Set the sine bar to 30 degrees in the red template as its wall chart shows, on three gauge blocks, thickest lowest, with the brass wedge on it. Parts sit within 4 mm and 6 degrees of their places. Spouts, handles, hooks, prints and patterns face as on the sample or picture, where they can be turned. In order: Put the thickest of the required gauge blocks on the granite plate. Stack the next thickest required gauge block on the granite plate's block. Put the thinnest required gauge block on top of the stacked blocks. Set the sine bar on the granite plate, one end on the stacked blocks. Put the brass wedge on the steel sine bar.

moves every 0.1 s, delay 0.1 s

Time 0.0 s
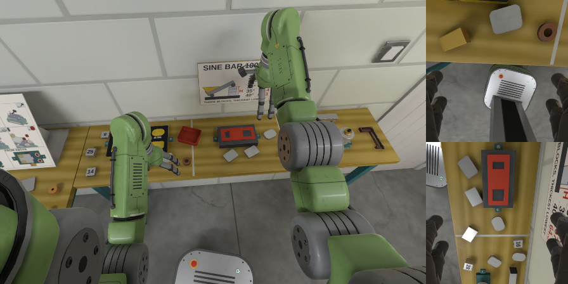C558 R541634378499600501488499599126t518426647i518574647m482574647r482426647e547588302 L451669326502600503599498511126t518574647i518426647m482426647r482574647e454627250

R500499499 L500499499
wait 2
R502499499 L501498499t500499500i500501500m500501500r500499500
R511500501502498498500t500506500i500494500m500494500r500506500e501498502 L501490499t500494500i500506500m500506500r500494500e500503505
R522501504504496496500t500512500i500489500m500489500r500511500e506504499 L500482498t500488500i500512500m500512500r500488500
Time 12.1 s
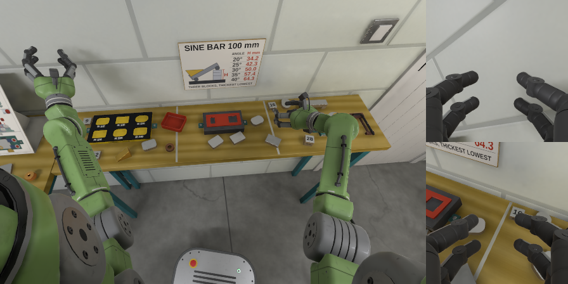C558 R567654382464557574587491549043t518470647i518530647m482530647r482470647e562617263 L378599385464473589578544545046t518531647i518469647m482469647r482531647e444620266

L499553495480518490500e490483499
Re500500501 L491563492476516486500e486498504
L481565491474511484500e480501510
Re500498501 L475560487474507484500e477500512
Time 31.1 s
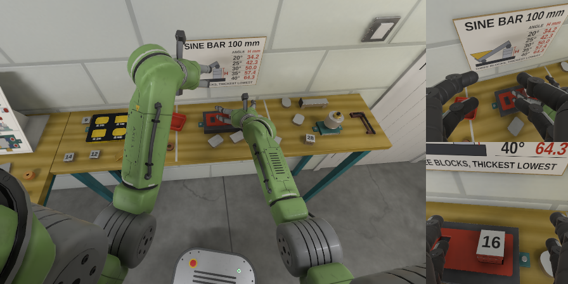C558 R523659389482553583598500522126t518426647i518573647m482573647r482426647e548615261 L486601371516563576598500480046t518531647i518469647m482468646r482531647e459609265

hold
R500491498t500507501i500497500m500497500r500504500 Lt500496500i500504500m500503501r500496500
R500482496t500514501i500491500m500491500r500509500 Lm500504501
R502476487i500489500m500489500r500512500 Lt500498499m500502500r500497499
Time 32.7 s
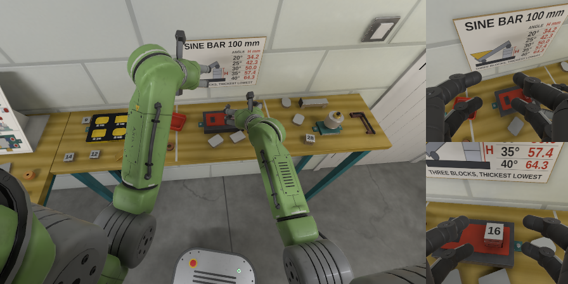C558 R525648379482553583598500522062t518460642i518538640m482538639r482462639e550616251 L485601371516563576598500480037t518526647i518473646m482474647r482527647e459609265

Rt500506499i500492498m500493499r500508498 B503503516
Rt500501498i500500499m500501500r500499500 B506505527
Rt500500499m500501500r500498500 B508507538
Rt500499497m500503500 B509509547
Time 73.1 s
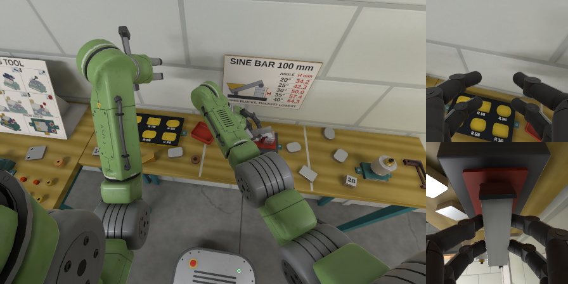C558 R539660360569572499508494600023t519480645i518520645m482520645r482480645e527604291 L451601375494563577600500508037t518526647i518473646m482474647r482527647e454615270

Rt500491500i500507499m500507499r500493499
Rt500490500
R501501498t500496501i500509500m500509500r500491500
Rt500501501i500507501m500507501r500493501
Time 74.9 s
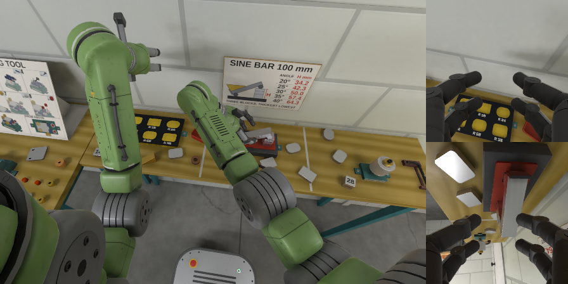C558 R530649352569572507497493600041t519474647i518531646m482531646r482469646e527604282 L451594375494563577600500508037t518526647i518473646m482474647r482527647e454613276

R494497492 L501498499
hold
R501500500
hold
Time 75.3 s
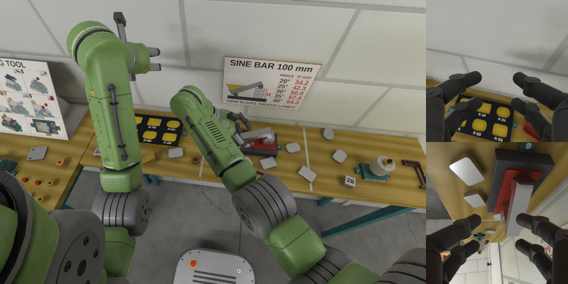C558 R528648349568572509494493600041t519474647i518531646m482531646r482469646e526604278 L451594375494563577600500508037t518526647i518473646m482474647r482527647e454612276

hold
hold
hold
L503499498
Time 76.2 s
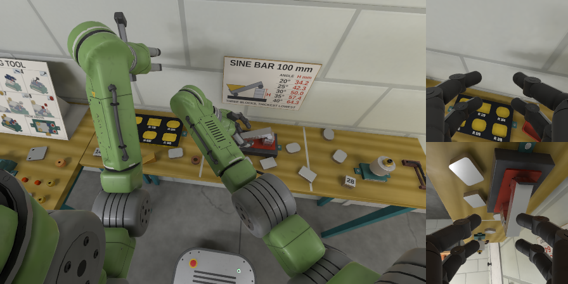C558 R528648349569572509494493600041t519474647i518531646m482531646r482469646e526604278 L451594374494563577600500508037t518526647i518473646m482474647r482527647e455612276

B496520532
B494530548
B493537559
B492541567
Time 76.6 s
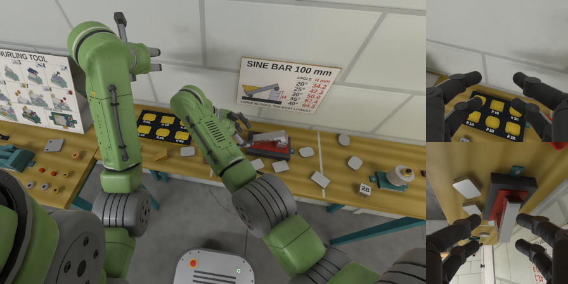C558 R526648349568573509494493600041t519474647i518531646m482531646r482469646e523604278 L450593374494563577600501508037t518526647i518473646m482474647r482527647e451612276

B491542568
B491539563
B493532553
B495523539
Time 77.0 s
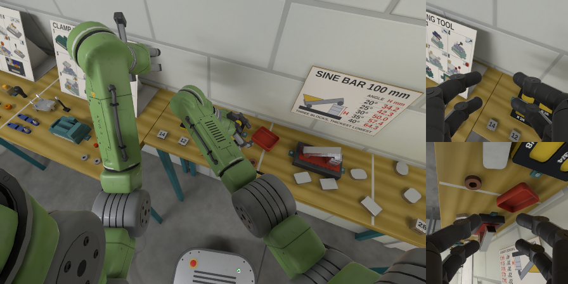C558 R528648349569572509494494600041t519474647i518531646m482531646r482469646e528604277 L452594374495563577600499507037t518526647i518473646m482474647r482527647e456612275

B498512522
hold
hold
hold
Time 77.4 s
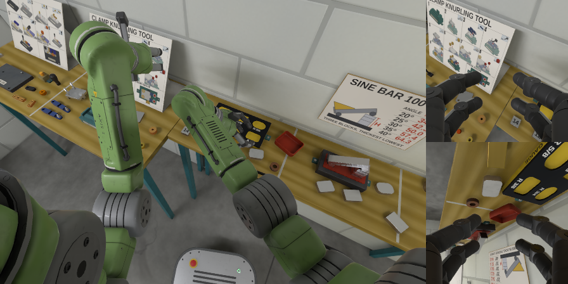C558 R529648350569572509494493600041t519474647i518531646m482531646r482469646e528604279 L453593375495563577600499507037t518526647i518473646m482474647r482527647e457612277

hold
hold
hold
hold
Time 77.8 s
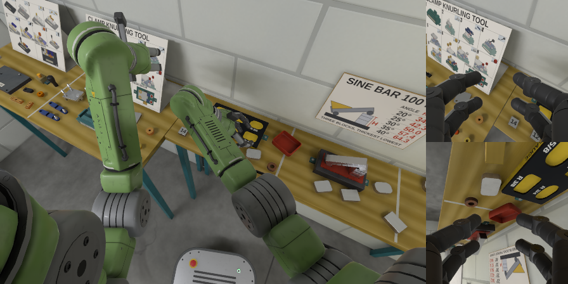C558 R527648349568572509494493600041t519474647i518531646m482531646r482469646e525604278 L451594374494563577600500508037t518526647i518473646m482474647r482527647e454612276

hold
hold
R501500499500500506500t500499500i500498500m500498500r500502500
R499500499500501513500i500496500m500496500r500504500
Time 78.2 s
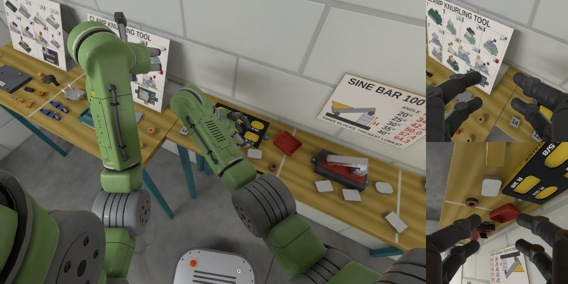C558 R528648349569572509494493600041t519474647i518531646m482531646r482469646e526604278 L451594375494563577600500508037t518526647i518473646m482474647r482527647e455612276

R498501499500501521500t500502500i500498500m500498500r500502500
R499502499500501527500t500506499i500493499m500493499r500507499
R499502500500502531500t500501500i500499500m500499500r500501500
R499503500500502532500t500497501i500499501m500499501r500501501
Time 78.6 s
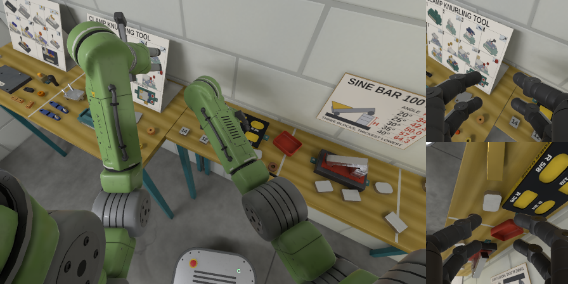C558 R526649349546588508497493600036t519476646i518528646m482528646r482472646e532604276 L451594374494563577600500508037t518526647i518473646m482474647r482527647e455612276

R499503500500502533500t500496501i500501501m500501501r500499501
R499504500500502533500t500498500
R499504500500502533500
R498505500500502533500e523512493 Le500499501
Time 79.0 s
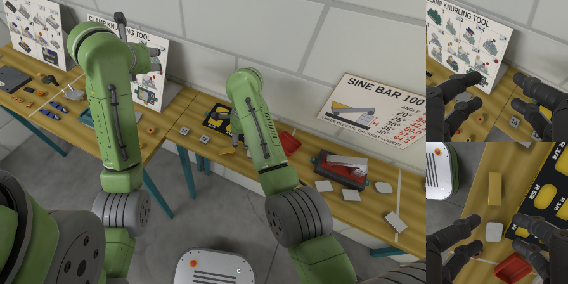C558 R524651350501600507504493600038t519473647i518527647m482527647r482473647e543605272 L451594375494563577600500507037t518526647i518473646m482474647r482527647e454612276

R498506500500502533500
R497508499500502533500
R497510500500502531500
R497512500500501527500
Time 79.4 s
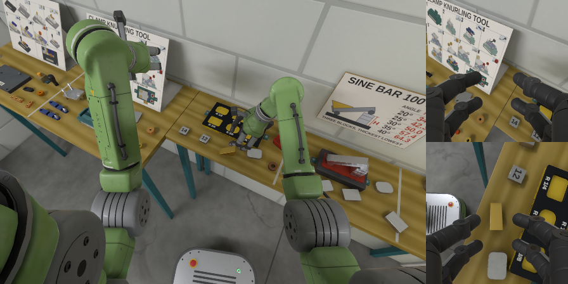C558 R521653350455589507509497600038t519473647i518527647m482527647r482473647e551609269 L451593375494563577600500507037t518526647i518473646m482474647r482527647e454612276

R496514500500501519500
R495515500500501510500
R496510499501500504500
hold
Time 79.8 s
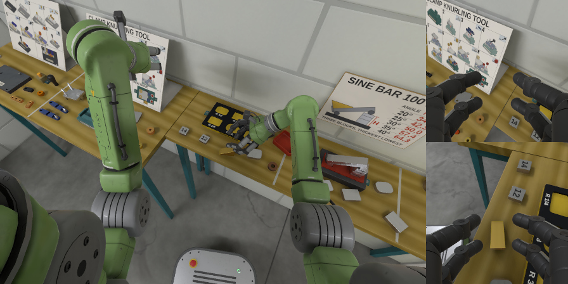C558 R519658351431572507511500599038t519473647i518527647m482527647r482473647e555613269 L451593375494563577600500508037t518526647i518473646m482474647r482527647e454612276

R500500498500500500500
hold
R500501499
R497510500
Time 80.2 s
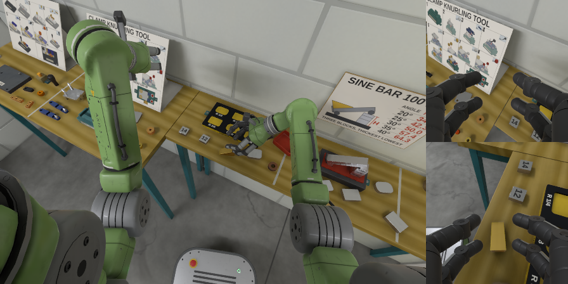C558 R518659351431572508511500599038t519473647i518527647m482527647r482473647e555614269 L451593375494563577600500508037t518526647i518473646m482474647r482527647e454612276

R494519500
R493524500
R493524500
R494519499500501499500
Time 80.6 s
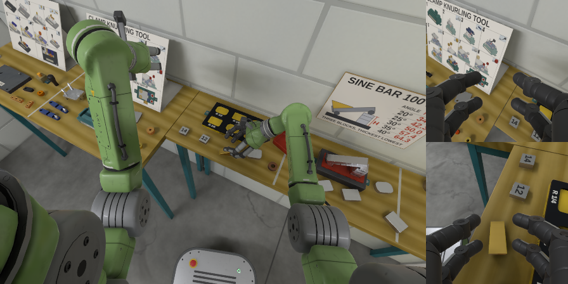C558 R516666351431572507511500599038t519473647i518527647m482527647r482473647e554616269 L451593375494563577600500508037t518526647i518473646m482474647r482527647e454612276

R496512499
R498506499
hold
hold
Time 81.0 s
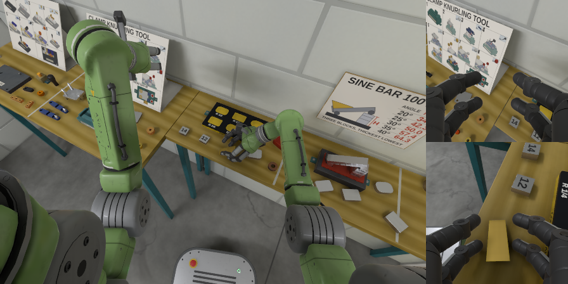C558 R515672351431572508512500599038t519473647i518527647m482527647r482473647e554618269 L451593374494563577600500508037t518526647i518473646m482474647r482527647e454612276

hold
hold
hold
R499500500
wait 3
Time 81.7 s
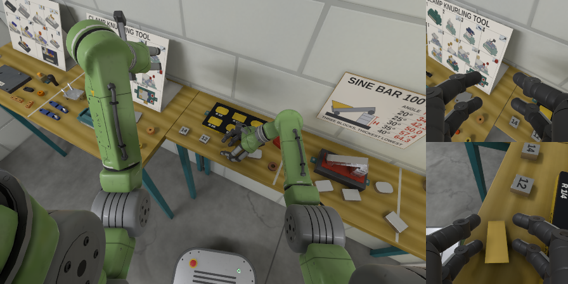C558 R514672351431572508512500599038t519473647i518527647m482527647r482473647e554618270 L451593375494563577600500508037t518526647i518473646m482474647r482527647e454612276

Rm500494502r500506502
Rm500487496r500513496
Rm500486496r500514496
Rm500487496r500513496
Rm500487495r500513495
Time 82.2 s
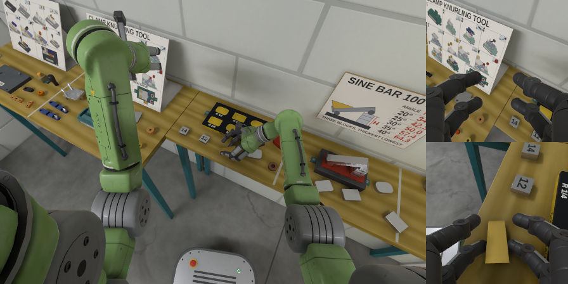C558 R514673351431572508512500599038t519473647i518527647m482519645r482481645e554618270 L451593375494563577600500508037t518526647i518473646m482474647r482527647e454612276

hold
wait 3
R500489499
R501479499500498499500
R507469503502493496500
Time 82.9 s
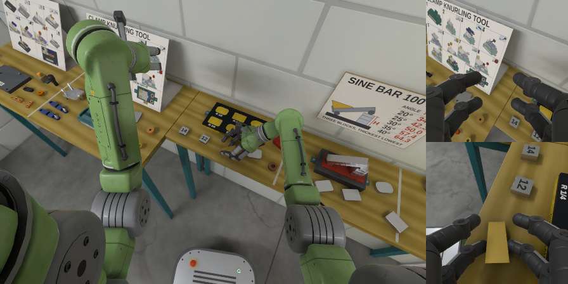C558 R514670351431572508512500599038t519473647i518527647m482518645r482481645e554618269 L451593374494563577600500508037t518526647i518473646m482474647r482527647e454612276

R514465506503487492500
R521469509505481488500
R526479511505476485500
R529487510505473484500
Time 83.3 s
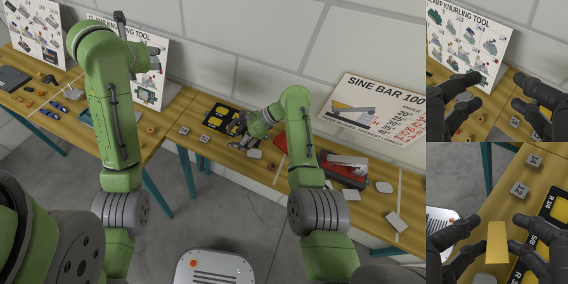C558 R521658354441581498490495599038t519473647i518527647m482518645r482481645e554611276 L451593375494563577600500508037t518526647i518473646m482474647r482527647e454612276

R530490508504473484500
R531491505502472485500
R531491503500471486500
R531491500499471487500
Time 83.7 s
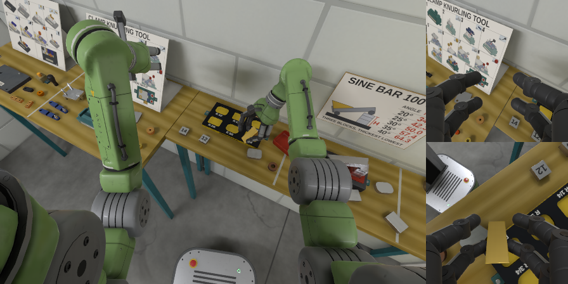C558 R534655357464591482450497587038t519473647i518527647m482518645r482481645e554601289 L451593374494563577600500508037t518526647i518473646m482474647r482527647e454612275

R532491499498471488500
R533492498497471488500
R533492497495471489500
R533492496493471490500
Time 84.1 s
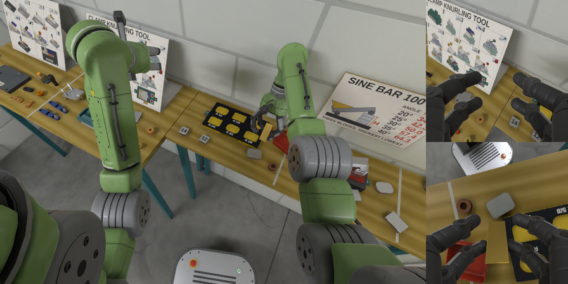C558 R549652357490595469419511558038t519473647i518527647m482518645r482481645e554594298 L451593374494563577600500508037t518526647i518473646m482474647r482527647e454612275

R533492495492471490500
R533493494491471491500
R533493493489472492500
R533492493487473492500
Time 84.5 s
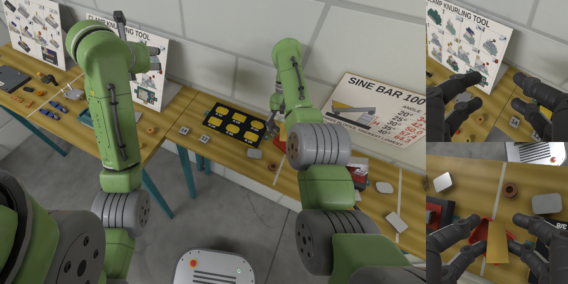C558 R564650355518589459405527517038t519473647i518527647m482518645r482482645e552590303 L451593374494563577600500508037t518526647i518473646m482474647r482527647e454612275

R533493492485473492500
R532494492483474493500
R532494491482475493500
R532494489481475494500
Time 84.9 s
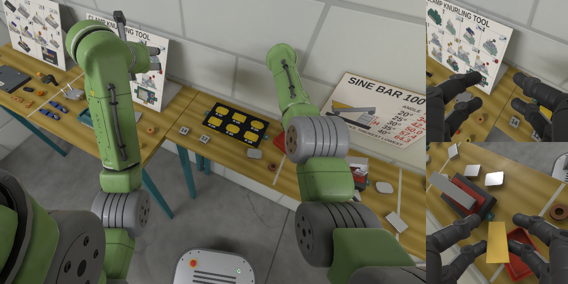C558 R579647352544575451410535473038t519473647i518527647m482518645r482482645e552588306 L451593374494563577600500508037t518526647i518473646m482474647r482527647e454612275

R531494487481476494500
R530494485479478494500
R528494483478479494500
R527494481476480494500
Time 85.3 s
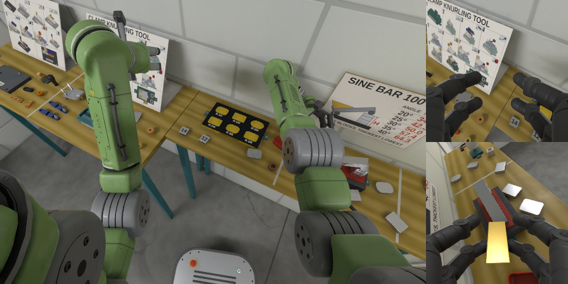C558 R592644348566556450428528436038t519473647i518527647m482518645r482482645e551594303 L451593374494563577600500508037t518526647i518473646m482474647r482527647e454612275

R525497479475482494500e501531479
R523505480476485494500
R519512482480487495500e501529481
R512517488487491497500
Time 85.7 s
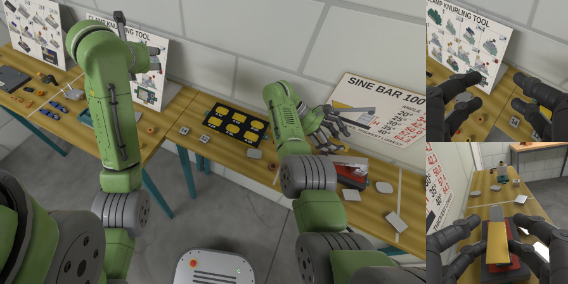C558 R603644340582533453448506415038t519473647i518527647m482518645r482482645e552608294 L451593374494563577600500508037t518526647i518473646m482474647r482527647e454612276

R505516495
R501510498499499499500
R499503499
hold
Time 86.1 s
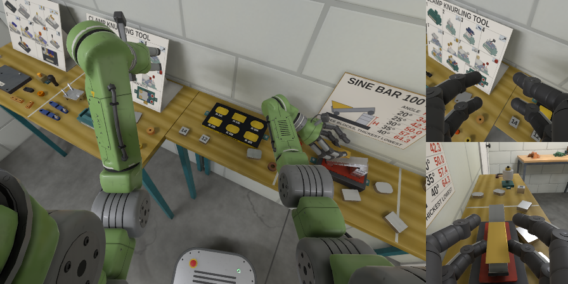C558 R606650338585528455453500411038t519473647i518527647m482518645r482482645e552613291 L451593374494563577600500508037t518526647i518473646m482474647r482527647e454612275

hold
hold
hold
R501505499499500499500
R501512499498500498500
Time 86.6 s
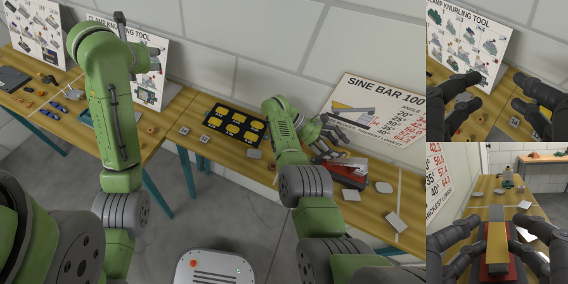C558 R606650338585528455454501411038t519473647i518527647m482518645r482482645e552614291 L451593374494563577600500508037t518526647i518473646m482474647r482527647e454612276

R501513499498500498500
R500510499
R500507498
R500506498
